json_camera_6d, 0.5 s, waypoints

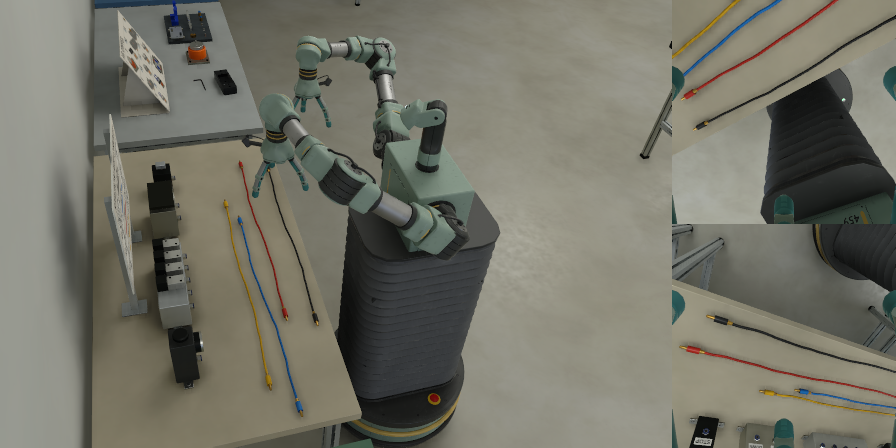R -102 -360 2114, -6 82 56, 18 56 -81, 142, tips 0 -82 147, 71 41 147, -71 41 147. L -166 -123 1760, -5 74 67, -27 -66 70, 142, tips 0 82 147, 71 -41 147, -71 -41 147. Base. Camera 1400, 6 -74 -67
{"right": {"position": [-0.102, -0.360, 2.114], "rotation": [0.982, -0.049, 0.181, 0.177, 0.564, -0.806], "gripper": 0.142, "thumb": [0.000, -0.082, 0.147], "index": [0.071, 0.041, 0.147], "middle": [-0.071, 0.041, 0.147]}, "left": {"position": [-0.166, -0.123, 1.760], "rotation": [-0.960, 0.146, -0.239, -0.274, -0.657, 0.702], "gripper": 0.142, "thumb": [0.000, 0.082, 0.147], "index": [0.071, -0.041, 0.147], "middle": [-0.071, -0.041, 0.147]}, "base": [0.000, 0.000, 0.000]}

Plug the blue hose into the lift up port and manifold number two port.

{"right": {"position": [-0.098, -0.316, 2.148], "rotation": [0.959, -0.133, 0.249, 0.282, 0.476, -0.833], "gripper": 0.142, "thumb": [0.000, -0.082, 0.147], "index": [0.071, 0.041, 0.147], "middle": [-0.071, 0.041, 0.147]}, "left": {"position": [-0.166, -0.123, 1.761], "rotation": [-0.960, 0.146, -0.238, -0.274, -0.656, 0.703], "gripper": 0.142, "thumb": [0.000, 0.082, 0.147], "index": [0.071, -0.041, 0.147], "middle": [-0.071, -0.041, 0.147]}, "base": [0.000, 0.000, 0.000]}
